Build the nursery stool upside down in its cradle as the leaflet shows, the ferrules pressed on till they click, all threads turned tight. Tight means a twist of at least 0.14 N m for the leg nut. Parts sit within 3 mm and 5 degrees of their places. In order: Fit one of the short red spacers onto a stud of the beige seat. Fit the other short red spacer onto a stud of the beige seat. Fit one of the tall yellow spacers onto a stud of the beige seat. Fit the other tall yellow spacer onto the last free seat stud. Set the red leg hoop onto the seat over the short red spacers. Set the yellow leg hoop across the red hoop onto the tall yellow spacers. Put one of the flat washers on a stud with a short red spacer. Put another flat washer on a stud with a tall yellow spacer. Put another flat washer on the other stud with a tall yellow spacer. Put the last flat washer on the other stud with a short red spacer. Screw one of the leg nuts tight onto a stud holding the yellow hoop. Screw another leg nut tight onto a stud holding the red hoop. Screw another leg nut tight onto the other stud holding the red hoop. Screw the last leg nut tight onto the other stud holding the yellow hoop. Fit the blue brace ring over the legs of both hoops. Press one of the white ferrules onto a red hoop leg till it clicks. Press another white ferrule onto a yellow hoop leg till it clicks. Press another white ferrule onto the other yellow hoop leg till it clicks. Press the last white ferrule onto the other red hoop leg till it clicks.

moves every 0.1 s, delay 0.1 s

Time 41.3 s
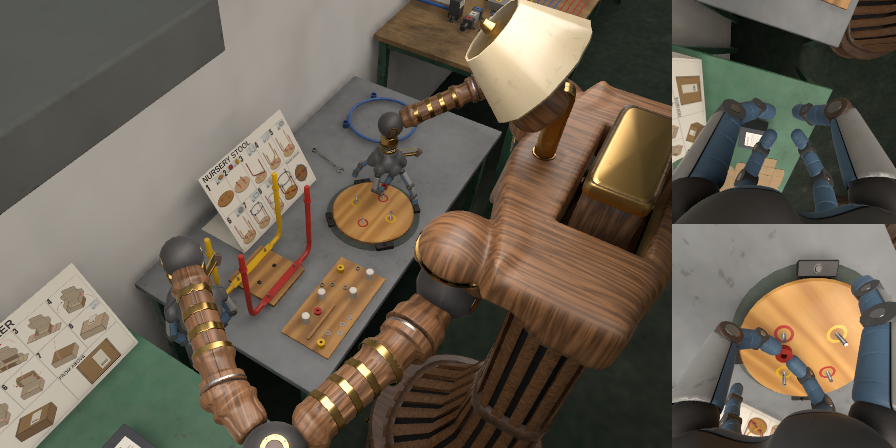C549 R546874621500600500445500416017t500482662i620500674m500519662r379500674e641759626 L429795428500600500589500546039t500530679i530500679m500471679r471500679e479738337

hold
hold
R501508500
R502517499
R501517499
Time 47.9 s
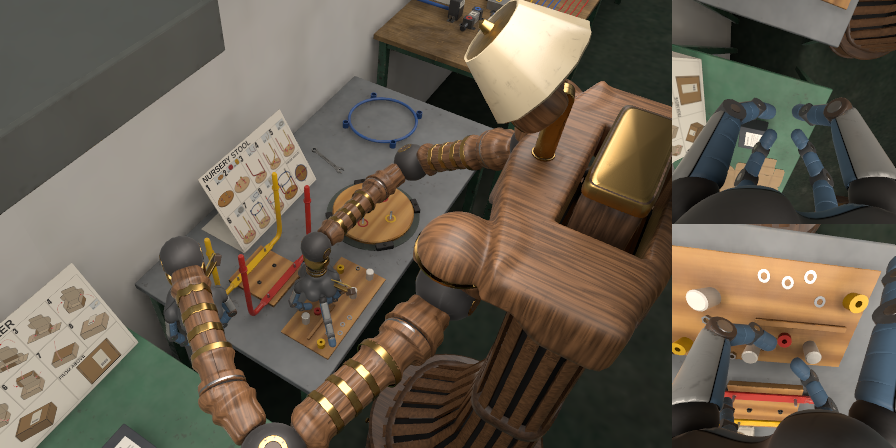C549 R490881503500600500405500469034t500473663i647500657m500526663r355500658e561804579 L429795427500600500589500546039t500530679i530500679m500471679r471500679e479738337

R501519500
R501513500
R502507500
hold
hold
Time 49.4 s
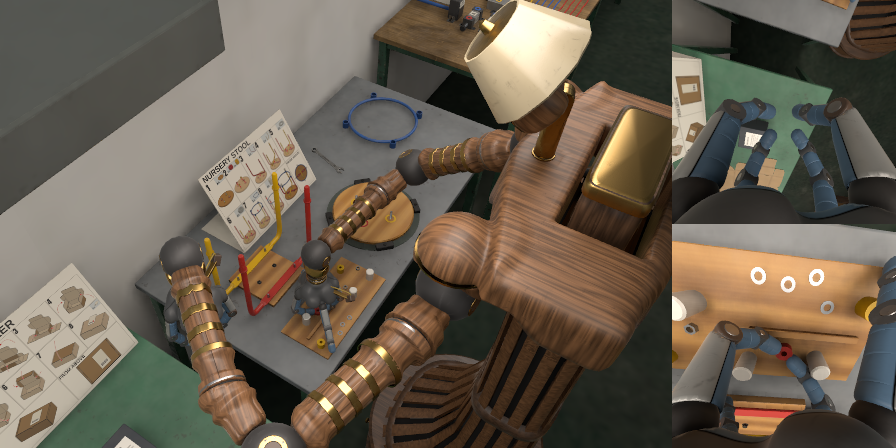C549 R490890503500600500405500469018t500481662i642500661m500518662r357500660e563807577 L429796427500600500589500546039t500530679i530500679m500471679r471500679e479738337

R501496500t500502499i492500506m500497498r508500506
R501490500i492500506r508500505
R504483503t500502499i492500505r508500505
R508477508i492500505r508500505e502491512
R516477518t500503499i493500504m501497499r507500504e510491520
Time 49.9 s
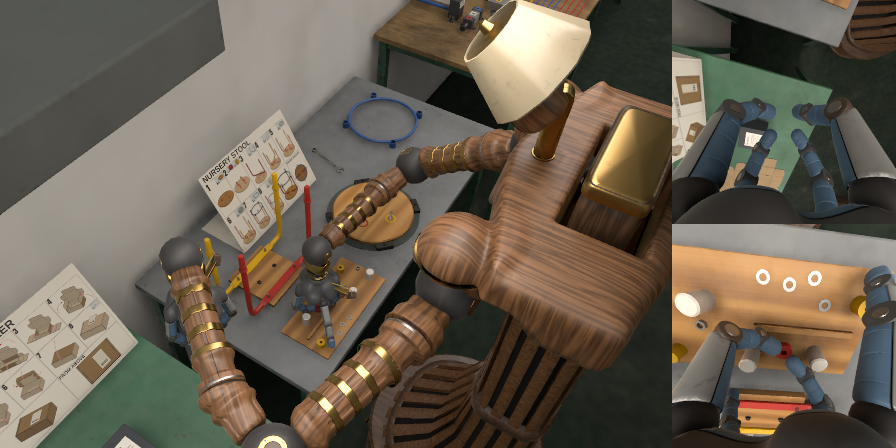C549 R491885504500600500405500469016t500482662i630500670m500518662r370500669e563806578 L428796427500600500589500546039t500530679i530500679m500471679r471500679e479738337

R527482529i493500504r507500504e523494527
R533488536500499499500t500503498i493500504m501496497r508500504
R534492538500498499500t500503497i493500503m500494496r507500504
R532496540500496499500t500504497i494500503m500493495r505500503
R529498543500495499500i496500502m500492495r503500502e535486529
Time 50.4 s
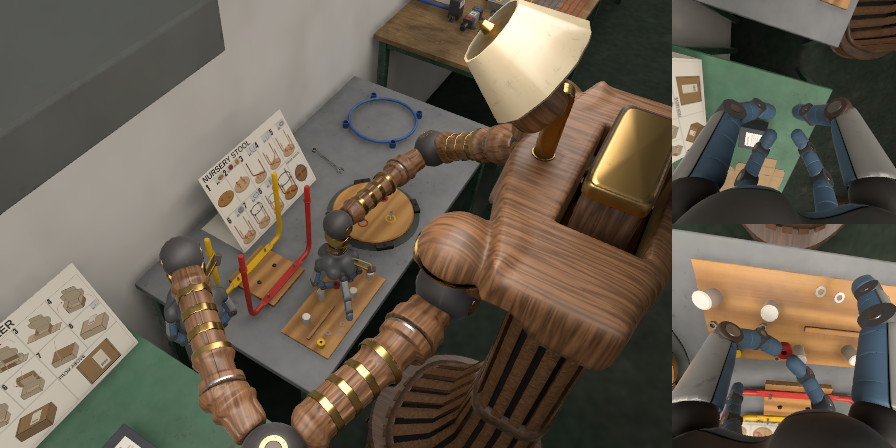C549 R506877521499600500406499467016t500482662i619500675m500518662r381500675e578803594 L429795428500600500589500546039t500530679i530500679m500471679r471500679e479738337

R524499546500493499500t500505496i497500501m501491494r502500501e532481529
R519501548500490499500
R515501549500487499500t500506496m501490494r501500500
R513500550501486499500r501500500
R512499551501486500500
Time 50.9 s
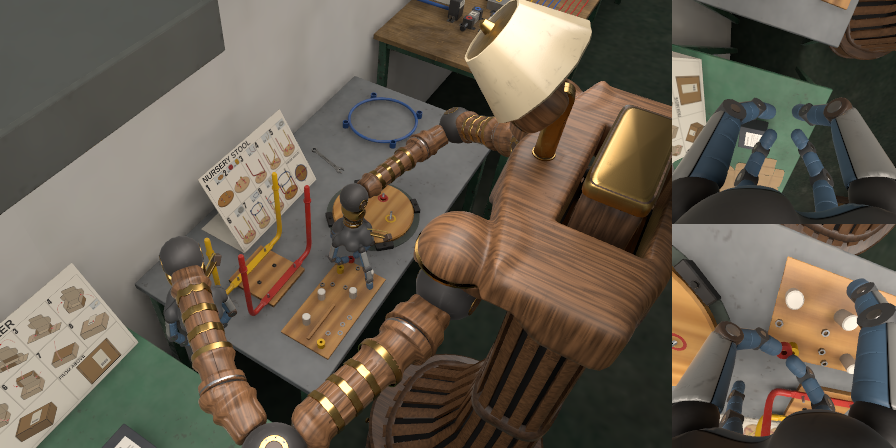C549 R516877547500600500414499449016t500482662i615500677m500518662r384500677e597794609 L429795427500600500589500546039t500530679i530500679m500471679r471500679e479738337

R512497550500486499500
R512493550500486499500e521471519
R513491549500486500500e522469518
R514491548500486500500
R514492547500486500500
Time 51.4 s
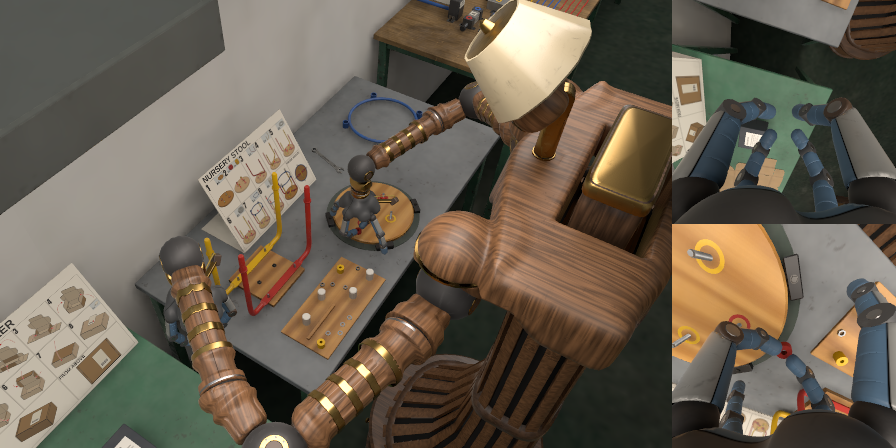C549 R523874575500600500431500428016t500482662i615500677m500518663r385500677e611779620 L429795427500600500589500546039t500530679i530500679m500471679r471500679e479738337

R511495541500488500500
R508500531500491500500
R505503518501495500500
R503502507
R502500501m501492494
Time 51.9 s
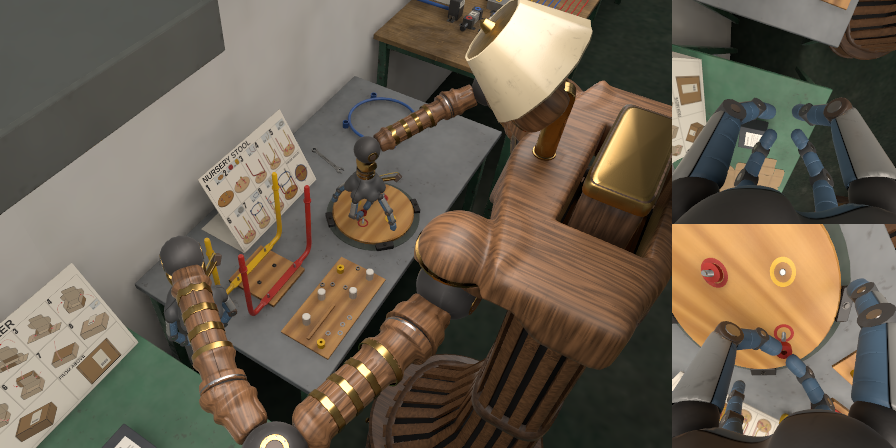C549 R527874592500600500445500417016t500482662i615500677m500518663r385500677e620770624 L429795428500600500589500546039t500530679i530500679m500471679r471500679e479738337

R501499500500500500500t500503498i499500501m501495497r501500500
Ri502500500m501496497r498500499
Ri503500499r496500499
Ri503500498r495500497
Ri503500498
Rr497500498
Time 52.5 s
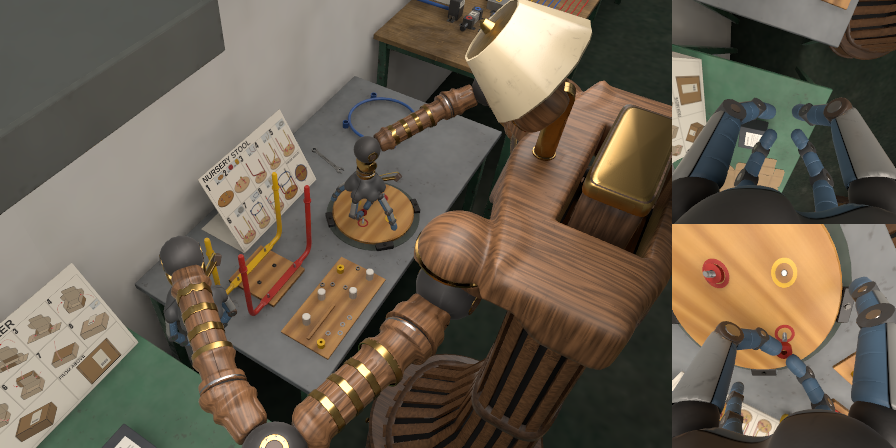C549 R527874592500600500445500417016t500482662i618500676m500518663r381500675e621770624 L429795428500600500589500546039t500530679i530500679m500471679r471500679e479738337

Ri503500498r495500497
Ri503500498r494500497
Ri503500498r495500497
Ri504500497r496500497
hold
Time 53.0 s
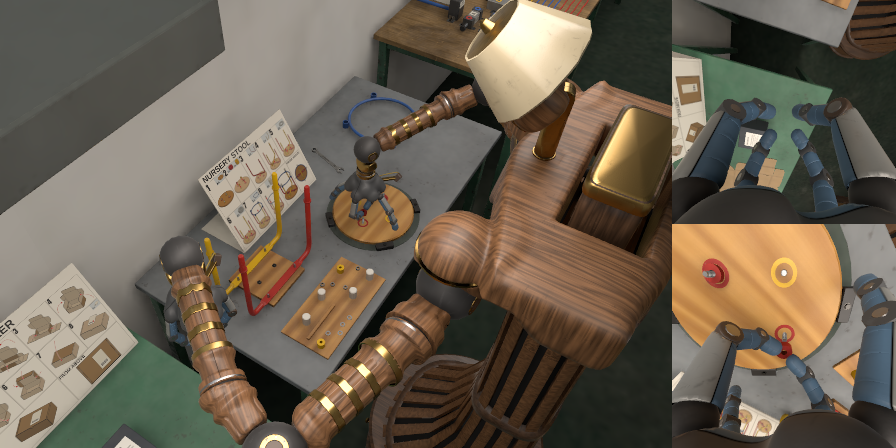C549 R527874592500600500445500417016t500482662i622500673m500518663r375500671e621770624 L429795428500600500589500546039t500530679i530500679m500471679r471500679e479738337

hold
hold
Ri506500496r494500496
Ri506500496
Ri506500496r494500496
Ri506500496r494500496
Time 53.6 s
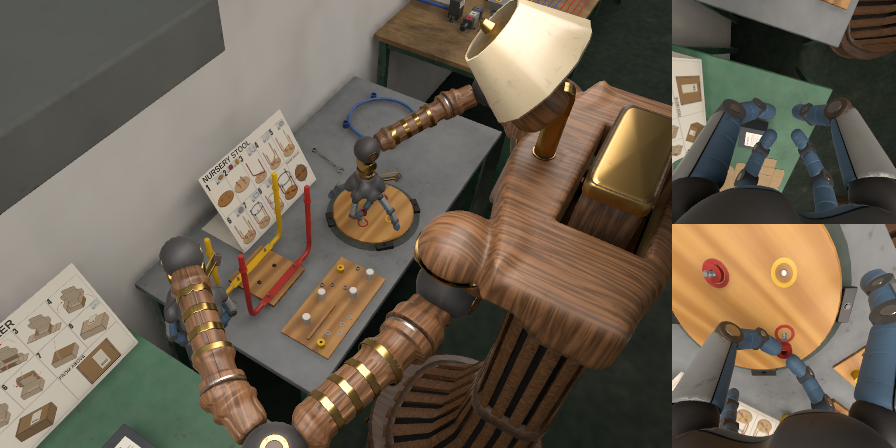C549 R527874592500600500445500417016t500482662i629500668m500518663r369500667e621770624 L429795428500600500589500546039t500530679i530500679m500471679r471500679e479738337

Ri506500496r495500496
Ri506500496r495500496
Ri505500496
hold
hold
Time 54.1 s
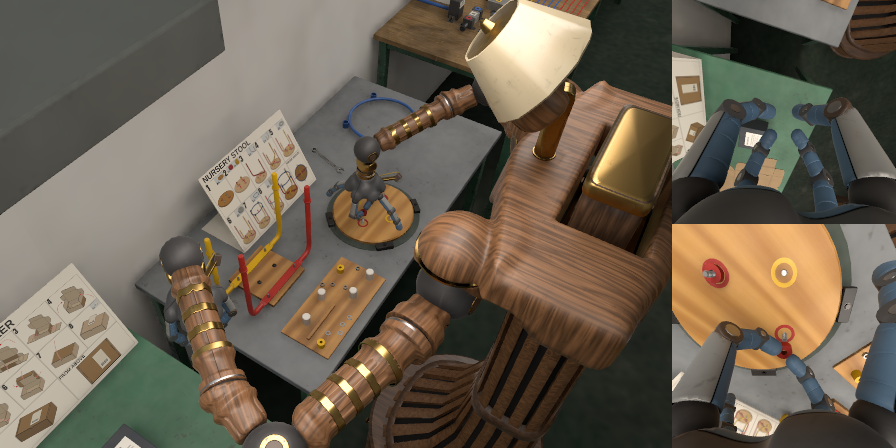C549 R527874592500600500445500417016t500482662i637500663m500518663r362500662e621770624 L429795428500600500589500546039t500530679i530500679m500471679r471500679e479738337

R502507499
R502514499
R501514500
R501510500
R501508499
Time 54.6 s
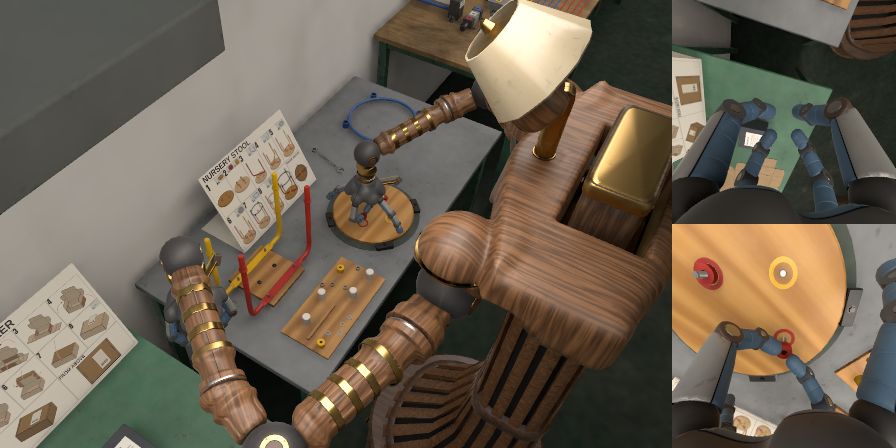C549 R527878592500600500445500417016t500482662i639500661m500518663r361500661e620773623 L429795428500600500589500546039t500530679i530500679m500471679r471500679e479738337

R501508500
R501508500e496502499
R501508500
R501508500
R501508500
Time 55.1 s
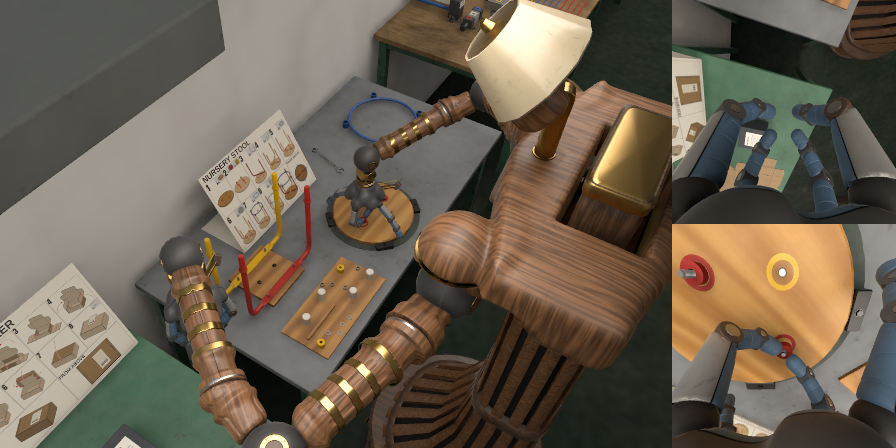C549 R527883592500600500445500417016t500482662i639500661m500518663r361500661e619774622 L429795428500600500589500546039t500530679i530500679m500471679r471500679e479738337

R501505500
R501501500
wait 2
Rt500502499m500498499
Rt500501500m500499500
Rt500499500m500501500
Rt500498500m500502500
Rt500497500m500503500
